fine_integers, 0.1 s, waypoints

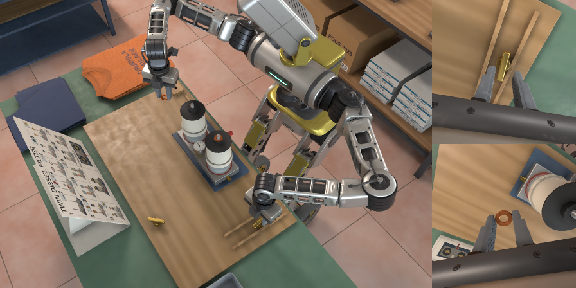R 380 -273 220, 1 -1 -100, -53 85 -1, 27. L 408 234 74, 0 0 -100, 1 100 0, 28. Base. Camera 849 550 1262, -37 -43 -82, -74 67 -2
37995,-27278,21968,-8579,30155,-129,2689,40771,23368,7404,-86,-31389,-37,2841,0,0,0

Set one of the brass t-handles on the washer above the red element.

36267,-23005,25968,-8559,30242,30,2162,40781,23271,7464,-84,-31395,-31,2841,-7,1,11
